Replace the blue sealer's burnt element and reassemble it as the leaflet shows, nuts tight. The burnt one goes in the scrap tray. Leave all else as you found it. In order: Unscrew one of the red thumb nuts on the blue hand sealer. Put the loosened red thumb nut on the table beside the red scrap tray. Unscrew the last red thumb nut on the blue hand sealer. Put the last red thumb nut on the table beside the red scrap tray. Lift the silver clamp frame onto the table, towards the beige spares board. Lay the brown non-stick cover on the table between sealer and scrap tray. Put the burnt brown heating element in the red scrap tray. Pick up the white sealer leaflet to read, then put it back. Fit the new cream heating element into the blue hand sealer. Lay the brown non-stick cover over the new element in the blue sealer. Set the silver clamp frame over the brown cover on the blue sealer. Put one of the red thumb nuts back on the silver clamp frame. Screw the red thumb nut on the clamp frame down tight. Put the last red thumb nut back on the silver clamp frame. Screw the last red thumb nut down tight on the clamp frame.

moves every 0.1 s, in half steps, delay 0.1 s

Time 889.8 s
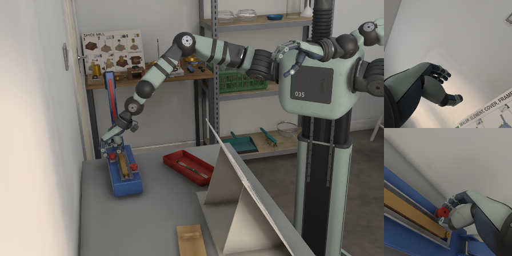C522 R419667611501600500400501498018t511523604i520555605m505554604r492534552e490577648 L557576548427564477561577521049t512492604i517430605m504430605r489429602e676551549

R500494502501590504500m500493497r500500498
R502494501501570504500r500500498
R502494501500542502500r500501498
hold
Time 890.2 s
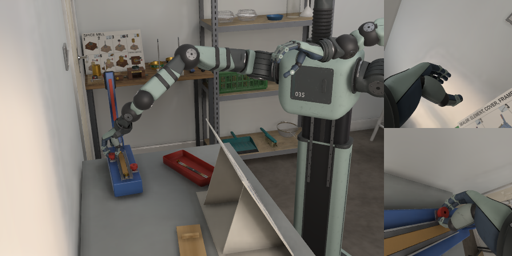C522 R420667610500600500415500553018t511524604i520555604m505553604r492534549e492584629 L557576547427564477561577521049t512492604i517430605m504430605r489429602e676551549

hold
Rr500501499
Rt503515496i498494498m500495498
R500494502500498500500t501505499i499498500m500498500
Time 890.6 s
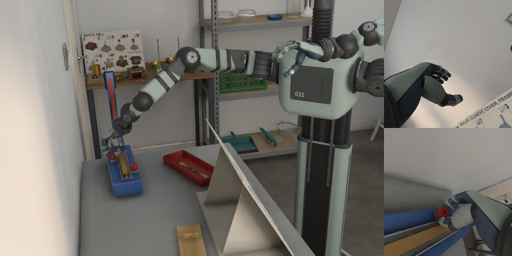C522 R420667610500600500417500556018t511524604i520555604m505553604r492535548e492586627 L557576548427564477561577521049t512492604i517430605m504430605r489429602e676551549

R500494502500494500500t500499500i501500500m500501500r500499501
R500496502500482500500i501500500
R500496500500466500500i500501500
R502498500500444500500t500500499i500502500m500501500
